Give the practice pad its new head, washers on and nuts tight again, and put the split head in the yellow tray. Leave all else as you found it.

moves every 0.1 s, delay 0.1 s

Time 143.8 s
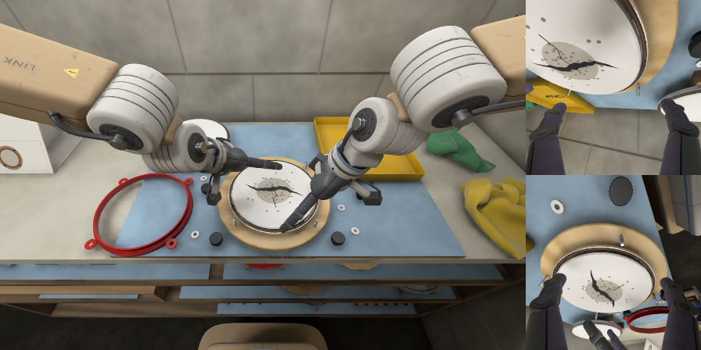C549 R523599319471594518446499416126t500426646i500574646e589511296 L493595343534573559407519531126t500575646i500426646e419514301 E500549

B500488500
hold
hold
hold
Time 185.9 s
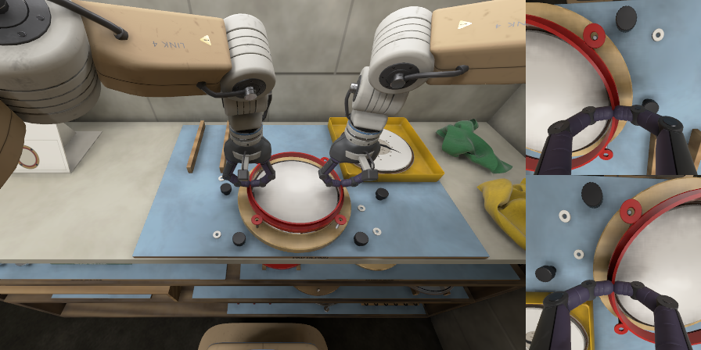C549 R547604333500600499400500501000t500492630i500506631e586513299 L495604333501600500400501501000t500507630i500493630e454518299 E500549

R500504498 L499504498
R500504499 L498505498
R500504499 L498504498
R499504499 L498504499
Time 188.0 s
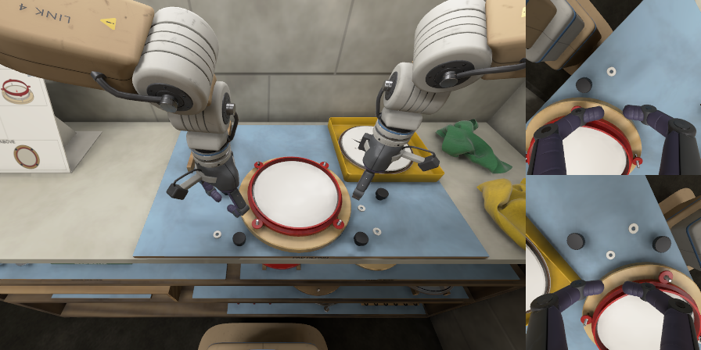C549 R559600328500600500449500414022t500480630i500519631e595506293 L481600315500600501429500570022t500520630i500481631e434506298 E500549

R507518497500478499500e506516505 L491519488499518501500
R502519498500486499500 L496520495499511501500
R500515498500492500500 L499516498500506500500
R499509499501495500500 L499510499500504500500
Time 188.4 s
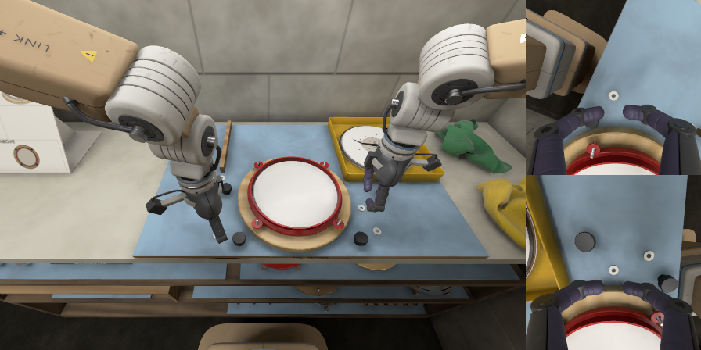C549 R563608327500600499483500401022t500480630i500519631e599512295 L477608309500600500452500588022t500520630i500481631e431509299 E500549

R499503498 L500504498
hold
R500499499500500500500
hold
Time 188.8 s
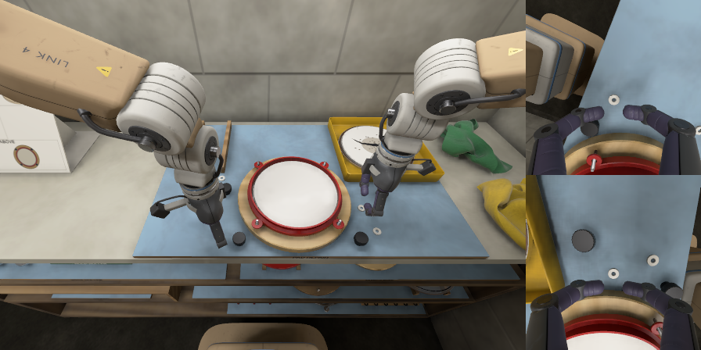C549 R563611326500600500488500401022t500480630i500519631e599513295 L477611309500600500455500589022t500520630i500481631e432511300 E500549

L499499499
hold
hold
R500504498i500499500 L499504499t500499500
R500510498 L499510499
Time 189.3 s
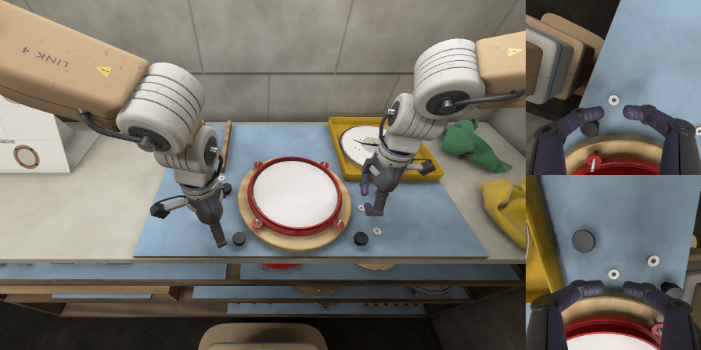C549 R563611327500600500488500401022t500480630i500519631e599514295 L477611309500600500455500589022t500520630i500481631e432511300 E500549

R500513498t500501500 L500514499
R500513499e502517505 L500513500
R499510499 L499510499
R499507499 L499507499
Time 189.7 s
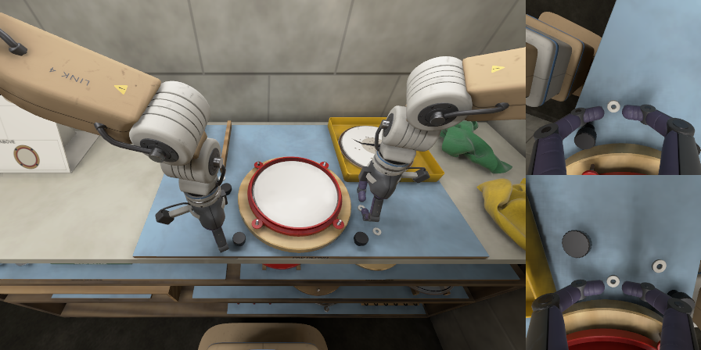C549 R563616326500600500488500401021t500481630i500518631e599518297 L477616309500600499455500589021t500519630i500481631e433515301 E500549

hold
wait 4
L500499499
hold
hold
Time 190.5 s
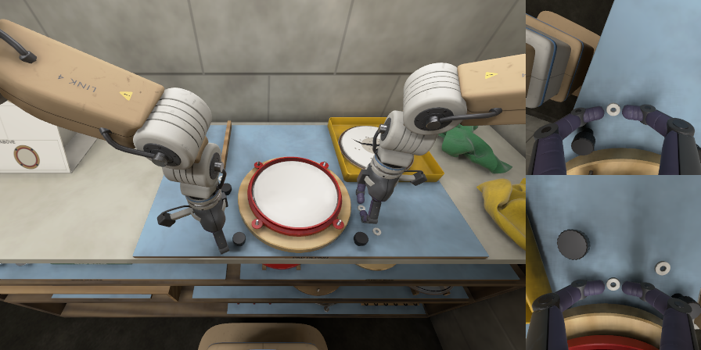C549 R563619326500600500488500401020t500481630i500518631e599520297 L477619309500600500455500589021t500519630i500481631e433516302 E500549

hold
Rt500504500i500495500 Lt500495500i500505500
hold
Rt500504500i500495500 Li500505500
Rt500503500i500495500 Lt500497500i500505500
Rt500499500i500498499 Lt500501499i500502499
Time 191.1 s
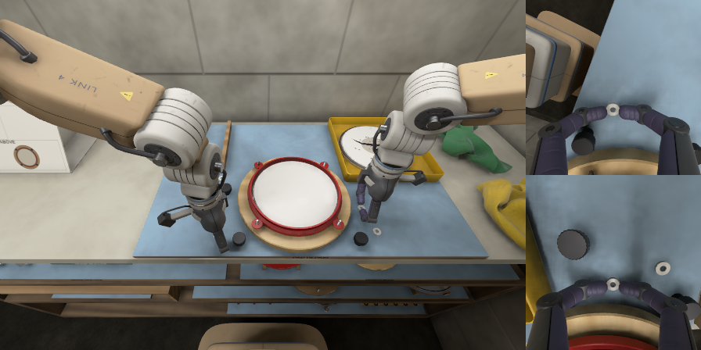C549 R563619326500600500488500401013t500485630i500514631e599520297 L477619309500600500455500589013t500515630i500485631e433516302 E500549

Rt500501498i500495497 Lt500499498i500505497
Rt500502498
Rt500504498i500495498 Lt500497499i500505498
Ri500494497 Lt500496499
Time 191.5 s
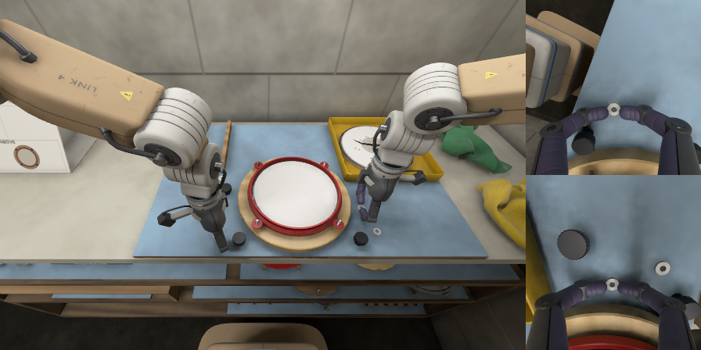C549 R563619326500600500488500401012t500484630i500513630e599520297 L477619309500600500455500589012t500515630i500486630e433516302 E500549

Rt500505498i500493497 Lt500495498i500506497
Li500507497
R500496498t500506497i500492496 L499497499t500495497i500508496
R500490498500499500500 L499492499
R499482499500497500500 L499486499
R499473499500496500500 L500480499500499499500
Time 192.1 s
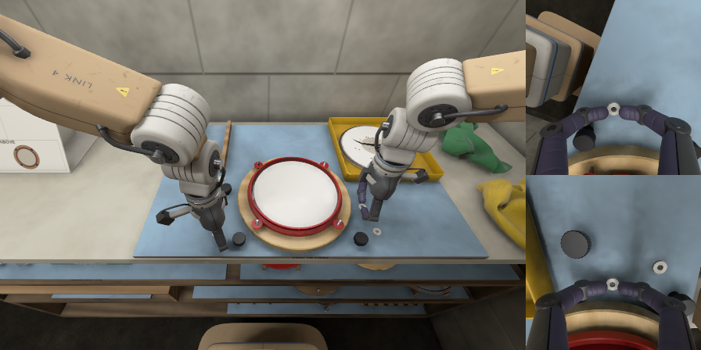C549 R563616326500600500489500401012t500485630i500513631e600519297 L477617309500600500455500589012t500515630i500486630e433515301 E500549

R497466501500493500500 L500473499500498499500
R495462506500489500500 L500467499500498500500
R488469516500482500500 L507468499500496500500e505481491
R479482528500474500500 L519475501500492500500e517486493
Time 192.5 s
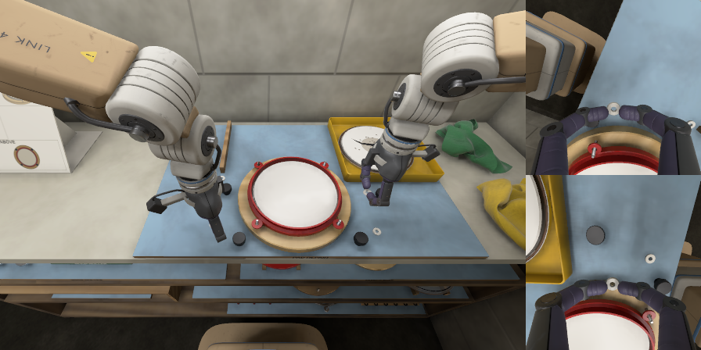C549 R562602329500600500503500400012t500485630i500513631e599512294 L477605309500600500452500588012t500515630i500486630e430509299 E500549

R475494534500470500500 L527486502500489500500
R476499535500471499500 L530494502500489500500
R478499531501474499500 L528498501500490500500
R480499526501477500500e459515509 L525498501500491500500
